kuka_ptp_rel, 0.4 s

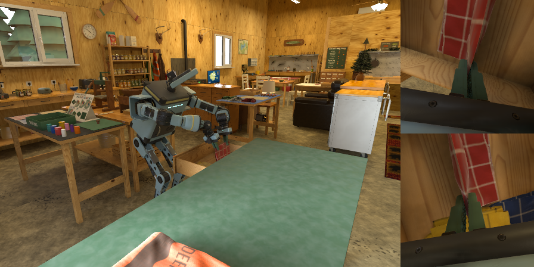R joints 121 20 -106 91 78 -50 -16, 577 5 762, 26 35 -90, 96 0 28, 6. L joints 98 33 -73 98 59 -84 -29, 579 134 762, 27 -8 -96, -96 0 -27, 3. Torso joints 322. Base. Camera 1484 -1356 1374, -59 75 -29, 79 61 -2

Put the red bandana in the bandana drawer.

R: PTP_REL {A1 -2.20, A2 0.31, A3 -0.01, A4 1.00, A5 1.75, A6 -0.54, A7 0.14}
R: GRIP(7.1)
L: PTP_REL {A1 -2.01, A2 0.43, A3 -0.38, A4 0.82, A5 1.96, A6 -1.08, A7 0.46}
L: GRIP(1.5)
